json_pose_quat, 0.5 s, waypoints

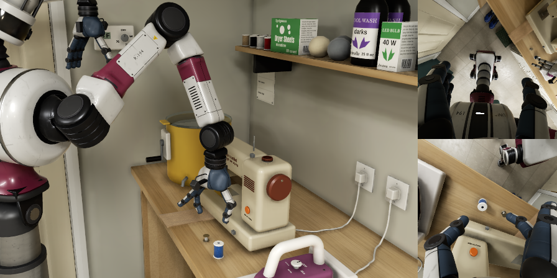R 309 -457 1007, 1 6 -100, 19 98 6, 69, tips 0 -44 144, 23 98 133, 0 43 146, -23 101 131. L 389 -14 1398, 0 0 -100, 0 -100 0, 126, tips 0 76 145, 23 -74 147, 0 -74 147, -23 -74 147. Camera -707 -878 1561, 88 37 -29, 39 -92 0
{"right": {"position": [0.309, -0.457, 1.007], "rotation": [0.004, 0.096, 0.995, 0.029], "gripper": 0.069, "thumb": [0.000, -0.044, 0.144], "index": [0.023, 0.098, 0.133], "middle": [0.000, 0.043, 0.146], "ring": [-0.023, 0.101, 0.131]}, "left": {"position": [0.389, -0.014, 1.398], "rotation": [0.000, -1.000, 0.000, 0.000], "gripper": 0.126, "thumb": [0.000, 0.076, 0.145], "index": [0.023, -0.074, 0.147], "middle": [0.000, -0.074, 0.147], "ring": [-0.023, -0.074, 0.147]}}

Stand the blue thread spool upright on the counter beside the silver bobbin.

{"right": {"position": [0.306, -0.455, 1.018], "rotation": [0.002, 0.096, 0.995, 0.030], "gripper": 0.070, "thumb": [0.000, -0.045, 0.144], "index": [0.023, 0.102, 0.130], "ring": [-0.023, 0.104, 0.128]}}
